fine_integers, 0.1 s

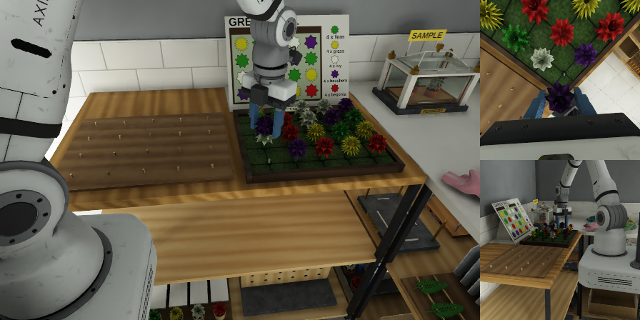R 383 -358 129, 0 0 -100, -68 -74 0, 51. Base. Camera -199 -246 499, 78 -7 -62, -8 -100 2
38343,-35815,12881,-29260,11400,-54,5111,0,0,0

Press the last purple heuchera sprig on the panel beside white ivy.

38354,-37447,11967,-29305,11417,-93,4009,1,0,0
